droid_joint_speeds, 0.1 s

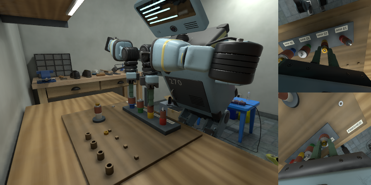R joints 145 31 -106 122 -74 78 114, 401 -103 108, 1 -2 -100, -47 -88 1, 22. L joints 125 25 -84 118 96 -95 -115, 401 59 108, 0 0 -100, 47 88 0, 22. Torso joints 350. Base. Camera 780 526 308, -55 -80 -25, -82 57 -3

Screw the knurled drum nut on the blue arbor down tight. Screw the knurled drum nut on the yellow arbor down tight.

[0.00, 0.00, 0.00, 0.00, 0.00, 0.00, 0.00, 0.72, 0.00, 0.00, 0.00, 0.00, 0.00, 0.00, 0.00, 0.72, 0.000, 0.000, 0.000, 0.00]
